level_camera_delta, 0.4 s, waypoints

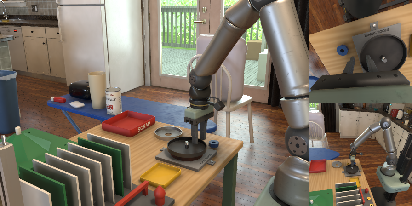R 147 487 1052, 0 100 0, -70 0 -72, 36. Base. Camera 533, -1 32 95, 100 2 0

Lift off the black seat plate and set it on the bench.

R500500500500501500470 B500500500
